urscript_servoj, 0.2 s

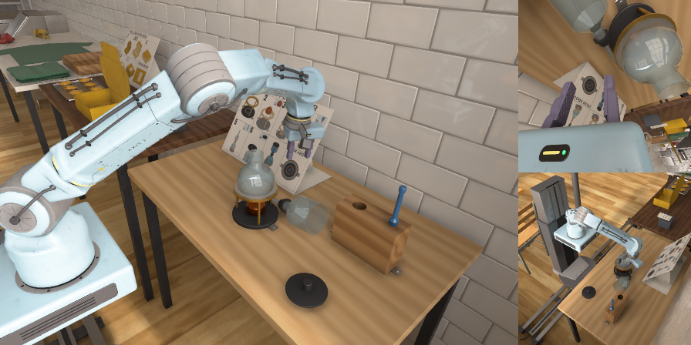R joints 39 52 51 75 -60 86 -85, 645 -126 205, -4 9 -100, -95 31 6, 45. Torso joints 492. Camera 36 -697 641, 56 65 -51, 76 -64 2
servoj([0.6876, 0.9102, 0.8877, 1.3088, -1.0404, 1.4952, -1.4887])
rq_move(97)
set_torso([0.492])

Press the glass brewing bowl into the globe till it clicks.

servoj([0.5672, 1.0037, 0.7800, 1.1480, -1.1158, 1.6955, -1.6779])
